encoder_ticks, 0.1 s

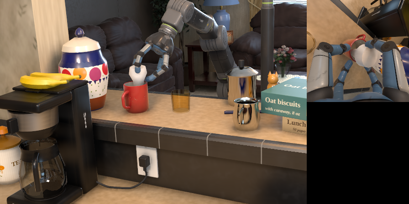R joints -40 31 12 41 153 -75 -76, 540 426 121, 61 18 -78, 49 -85 19, 61, tips 0 -36 144, 40 -6 145, -6 41 145, -32 0 144. Camera 901 1871 456, -25 -93 -28, -96 28 -6
1588,2395,2184,2520,3789,1194,1185,61,0,-36,144,40,-6,145,-6,41,145,-32,0,144

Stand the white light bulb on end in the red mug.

1623,2395,2237,2548,3771,1201,1178,46,0,-36,144,32,0,143,0,31,143,-32,0,144
